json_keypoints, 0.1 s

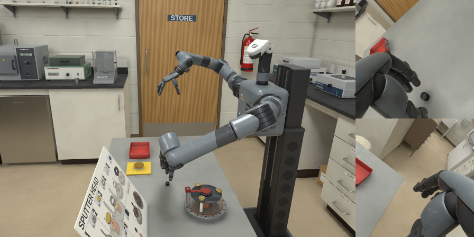R 521 -273 290, 0 -1 -100, 100 0 0, 96, tips 17 -13 122, 29 106 123, 6 107 125, -18 107 121. L 557 321 73, 2 -1 -100, -2 100 -1, 37, tips 17 -20 123, 26 -74 125, 6 -73 124, -13 -40 66. Base. Camera 636 1342 681, -10 -94 -33, -99 10 2
{"right": {"points": [520.8, -271.8, 409.9, 463.3, -272.7, 289.7, 579.3, -272.6, 290.2], "thumb": [16.8, -12.7, 121.9], "index": [29.1, 106.0, 123.5], "middle": [5.6, 107.0, 124.6], "ring": [-18.0, 106.8, 121.1]}, "left": {"points": [554.9, 322.3, 192.7, 556.4, 349.2, 72.4, 557.6, 292.5, 73.1], "thumb": [16.6, -20.1, 123.1], "index": [26.0, -73.5, 124.7], "middle": [5.6, -73.2, 124.2], "ring": [-13.1, -40.0, 66.4]}, "base": [0.0, 0.0, 0.000]}

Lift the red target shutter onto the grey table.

{"right": {"points": [520.4, -271.3, 410.2, 462.9, -272.4, 290.0, 578.9, -272.2, 290.5]}, "left": {"points": [540.0, 361.5, 226.6, 541.1, 388.1, 106.2, 542.2, 331.6, 107.0], "thumb": [16.5, -20.4, 123.1], "index": [25.8, -73.6, 124.6], "middle": [5.6, -72.7, 124.2], "ring": [-13.3, -40.3, 66.1]}}
